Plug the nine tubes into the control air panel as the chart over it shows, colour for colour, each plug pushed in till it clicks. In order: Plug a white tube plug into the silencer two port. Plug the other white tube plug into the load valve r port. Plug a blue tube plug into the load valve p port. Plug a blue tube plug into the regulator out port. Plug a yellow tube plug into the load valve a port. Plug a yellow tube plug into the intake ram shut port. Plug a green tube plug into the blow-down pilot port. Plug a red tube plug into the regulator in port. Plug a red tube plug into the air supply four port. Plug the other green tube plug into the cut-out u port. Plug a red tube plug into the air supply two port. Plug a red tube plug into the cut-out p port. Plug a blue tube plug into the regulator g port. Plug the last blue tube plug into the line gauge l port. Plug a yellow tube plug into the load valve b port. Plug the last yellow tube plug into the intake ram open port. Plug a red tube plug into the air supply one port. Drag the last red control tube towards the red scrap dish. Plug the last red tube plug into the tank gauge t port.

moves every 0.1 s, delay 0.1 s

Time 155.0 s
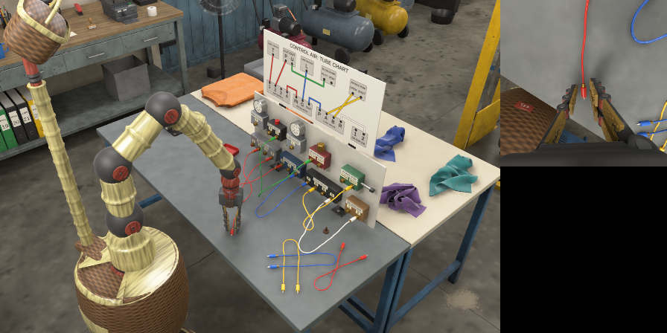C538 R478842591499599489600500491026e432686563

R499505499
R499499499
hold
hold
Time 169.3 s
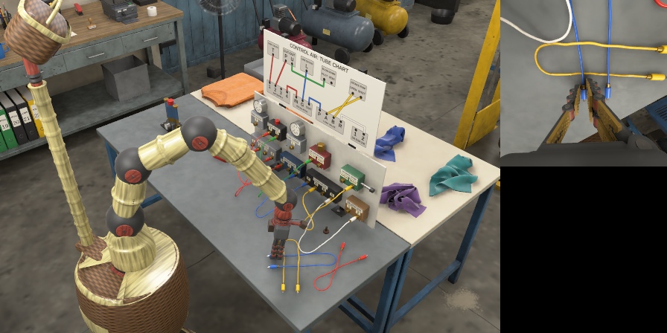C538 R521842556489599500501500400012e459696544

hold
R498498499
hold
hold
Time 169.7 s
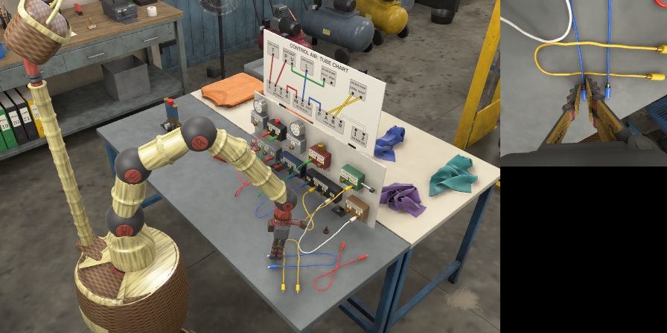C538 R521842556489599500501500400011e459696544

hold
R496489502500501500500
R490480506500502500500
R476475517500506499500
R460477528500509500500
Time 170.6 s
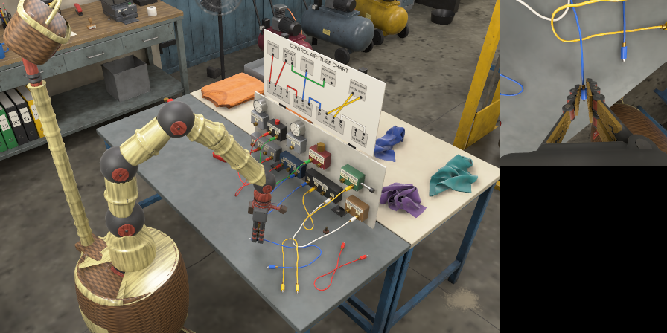C538 R498831573491600501482499402011e437683550

R444491540501513501500
R444490540501514501500
R448485543501516501500
R455479546501520502500
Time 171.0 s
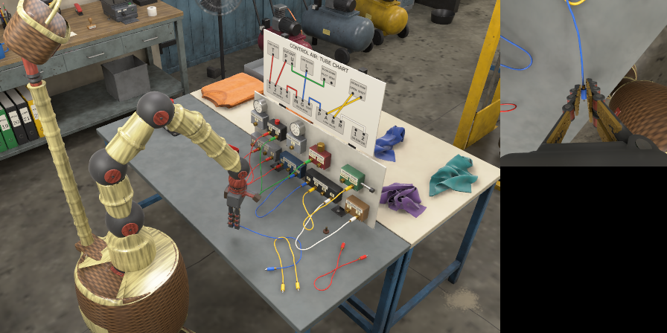C538 R476828589492600503463500407011e422678553

R471468548502525502500
R487459549502530501500
R505451547502532501500
R517449543501533501500
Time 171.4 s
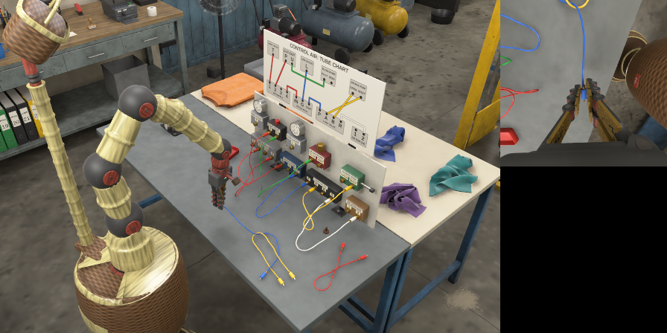C538 R466814609494600506432501426011e413673553

R527451541501535501500
R534455539501537501500
R542464537501539500500
R549472533501539500500
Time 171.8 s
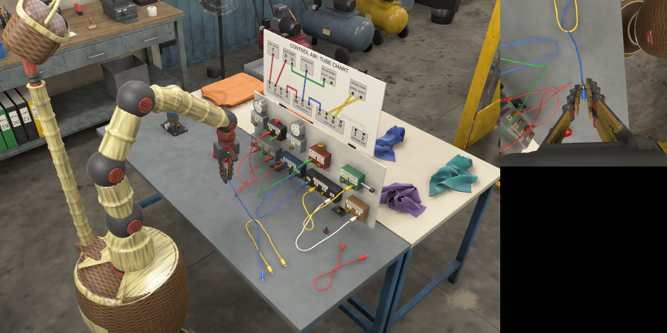C538 R477796626497599510405500468011e417672557

R556482529501539500500
R560490527501540499500
R560500525500540499500
R556510524500539499500
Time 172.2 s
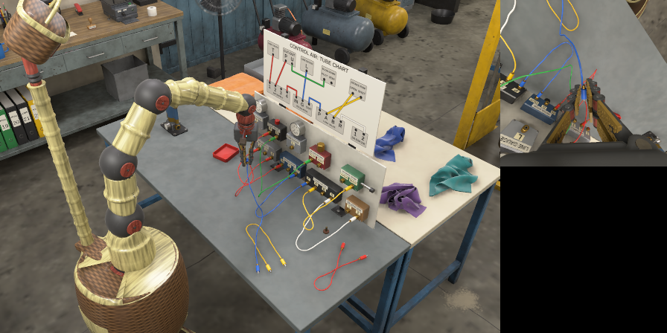C538 R500790638502600510403499524011e431679568

R545528523501536498500
R534545521501532498500
R523556520501525498500
R518557519501518498500
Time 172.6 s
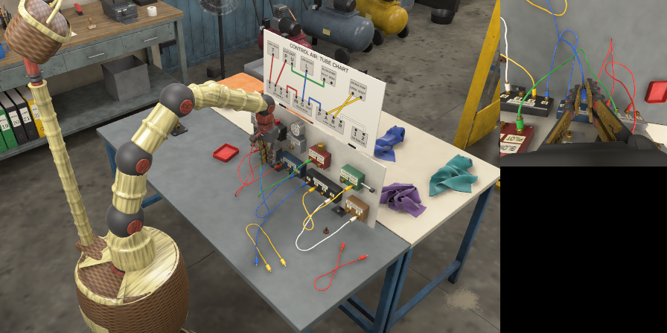C538 R518803648506600507426500567011e444691580

R517548519501511499500
R519535518501506499500
R517521515
R511513509
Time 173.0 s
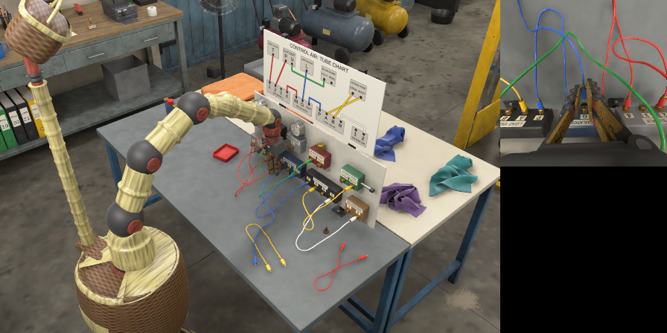C538 R526821656507600506437500577011e453703589

R505504504501500499500
hold
hold
hold
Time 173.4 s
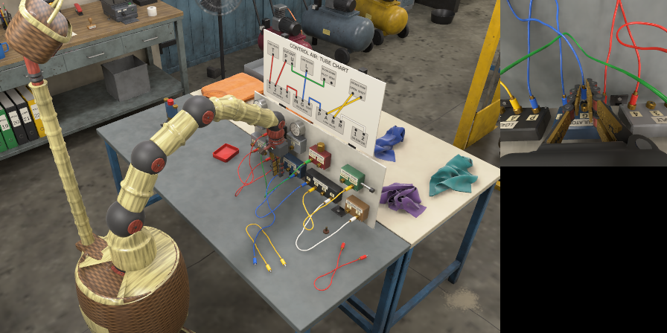C538 R528823658508599507437500577011e454704589

hold
hold
R500499499
R500499499
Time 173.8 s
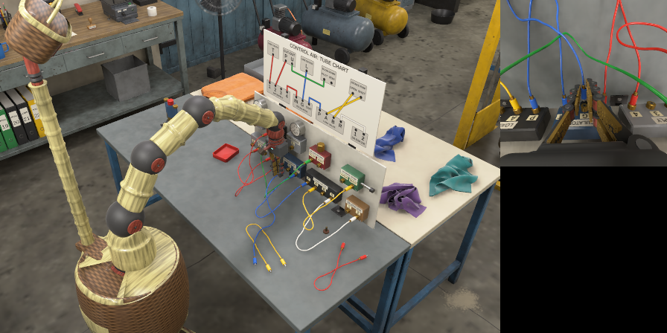C538 R528824658508599507437500577011e454705589

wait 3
R501498501
R503498502
R504498503
R504498503
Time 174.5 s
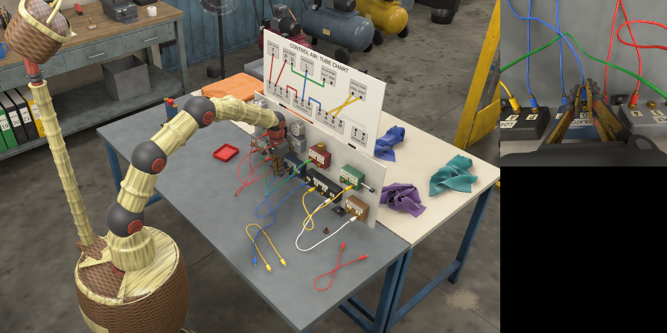C538 R529824658508599507437500577011e455706590

R504497503
R504497503
R504498503
R505498504
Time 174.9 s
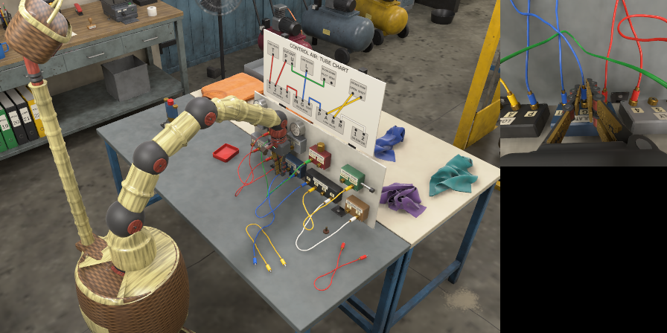C538 R531824660508599507436500577011e456707591

R505497504
R506497505
R507497505
R507497505
